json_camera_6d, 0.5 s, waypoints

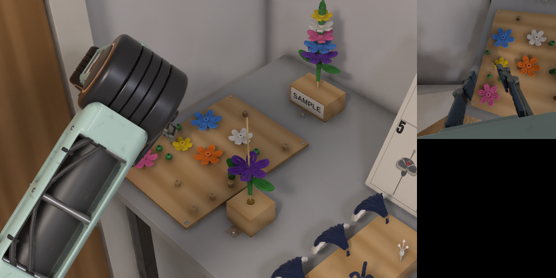R -103 -18 1331, 24 29 93, 93 19 -30, 52. Base. Camera 919, -6 -75 -66
{"arm": {"position": [-0.103, -0.018, 1.331], "rotation": [0.267, -0.937, 0.224, 0.933, 0.194, -0.303], "gripper": 0.052}, "base": [0.000, 0.000, 0.000]}

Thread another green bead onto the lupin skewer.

{"arm": {"position": [-0.100, 0.006, 1.352], "rotation": [0.269, -0.937, 0.223, 0.933, 0.195, -0.303], "gripper": 0.026}, "base": [0.000, 0.000, 0.000]}
